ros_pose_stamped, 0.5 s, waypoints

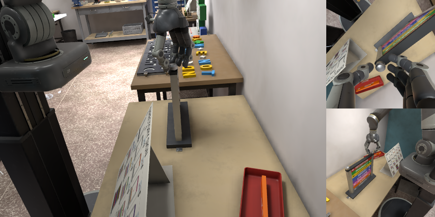R 474 105 343, 1 0 -100, 59 81 0, 37, tips 0 -31 176, 30 29 178, 0 29 179, -30 29 178. Base. Camera 607 -716 623, -19 86 -48, 98 17 -9
pose: {position: {x: 0.4743, y: 0.1052, z: 0.3431}, orientation: {x: 0.309, y: 0.951, z: 0.000, w: 0.003}}
gripper: {position: 0.0373}
thumb: {thumb_x: 0.0000, thumb_y: -0.0314, thumb_z: 0.1760}
index: {index_x: 0.0303, index_y: 0.0292, index_z: 0.1783}
middle: {middle_x: 0.0000, middle_y: 0.0292, middle_z: 0.1787}
ring: {ring_x: -0.0303, ring_y: 0.0292, ring_z: 0.1781}
base: {forward: 0.0000, left: 0.0000, turn_left: 0.000}

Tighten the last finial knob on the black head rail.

pose: {position: {x: 0.4744, y: 0.1054, z: 0.3429}, orientation: {x: -0.207, y: 0.978, z: 0.002, w: 0.002}}
gripper: {position: 0.0377}
thumb: {thumb_x: 0.0000, thumb_y: -0.0322, thumb_z: 0.1759}
index: {index_x: 0.0303, index_y: 0.0295, index_z: 0.1784}
middle: {middle_x: 0.0000, middle_y: 0.0293, middle_z: 0.1786}
ring: {ring_x: -0.0303, ring_y: 0.0291, ring_z: 0.1784}
base: {forward: 0.0005, left: 0.0001, turn_left: 0.000}
